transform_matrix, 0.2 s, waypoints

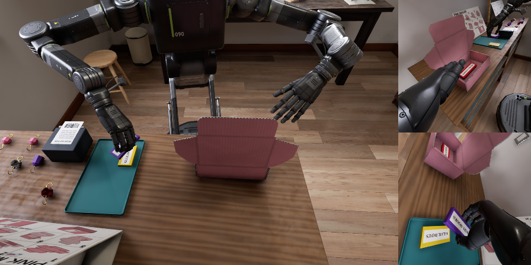R 474 -260 884, 22 -15 -96, 64 77 2, 38, tips 15 21 124, 22 75 125, 4 72 125, -13 67 121, -27 69 109. L 404 293 940, -28 -37 -88, -74 67 -4, 30, tips 56 -104 75, 27 -143 97, 5 -153 102, -17 -145 97, -40 -123 85. Base. Camera 977 -29 1454, -67 3 -74, 9 100 -4
right matrix: -0.734 0.643 0.219 0.474 0.625 0.765 -0.155 -0.260 -0.267 0.023 -0.963 0.884; gripper: 0.038; thumb: 0.015 0.021 0.124; index: 0.022 0.075 0.125; middle: 0.004 0.072 0.125; ring: -0.013 0.067 0.121; little: -0.027 0.069 0.109
left matrix: -0.612 -0.738 -0.284 0.404 -0.640 0.673 -0.370 0.293 0.464 -0.045 -0.885 0.940; gripper: 0.030; thumb: 0.056 -0.104 0.075; index: 0.027 -0.143 0.097; middle: 0.005 -0.153 0.102; ring: -0.017 -0.145 0.097; little: -0.040 -0.123 0.085
base: 0.000 0.000 0.000

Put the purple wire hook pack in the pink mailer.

right matrix: -0.629 0.754 0.188 0.475 0.733 0.656 -0.179 -0.197 -0.259 0.025 -0.966 0.890; gripper: 0.023; thumb: 0.017 0.042 0.119; index: 0.021 0.060 0.123; middle: 0.004 0.065 0.123
left matrix: -0.612 -0.738 -0.284 0.404 -0.640 0.673 -0.370 0.293 0.465 -0.045 -0.884 0.940; middle: 0.005 -0.154 0.102; ring: -0.017 -0.144 0.098
